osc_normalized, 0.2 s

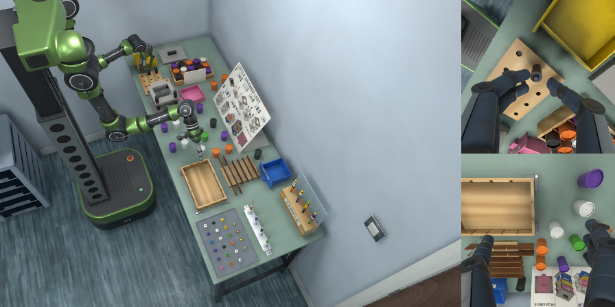R 458 -384 179, 0 0 -100, -9 100 0, 126, tips 0 -75 146, 12 74 147, -12 74 147. L 426 333 82, -1 1 -100, 82 57 0, 24, tips 0 21 145, 12 -20 146, -12 -20 146. Base. Camera 140 -1304 1669, 27 46 -84, 91 -40 7

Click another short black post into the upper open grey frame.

[0.000, 0.000, 0.000, 0.000, 0.000, 0.000, -1.00, 0.000, 0.000, 0.000, 0.000, 0.000, 0.000, 0.000, 0.000, 0.000, -0.003, -0.001, -0.087, -0.008, -0.009, 0.000, 0.62, 0.000, 0.000, 0.000, 0.000, 0.000, 0.000, 0.000, 0.000, 0.000, 0.000, 0.000, 0.000]
